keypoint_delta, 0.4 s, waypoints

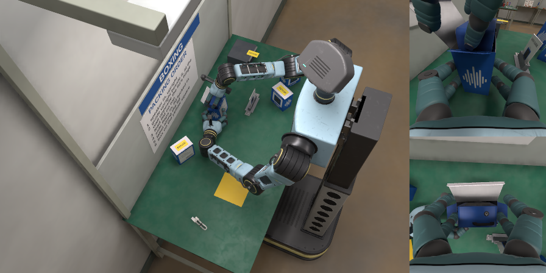R -83 1558 1039, -31 94 13, 38 0 92, 87, tips 19 -51 131, 19 52 131, -19 43 132, -19 -44 131. L -73 1633 1000, 19 27 94, 98 -7 -17, 52, tips 19 32 131, 19 -36 131, -19 -37 131, -19 34 131. Base. Camera 1690, -7 88 47, 100 8 0

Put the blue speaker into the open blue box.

R482496495572515467575514475i500500500m500483499r500517499 L528487477522485491525534489t500501500i500499500m500498500r500492500 B500500500
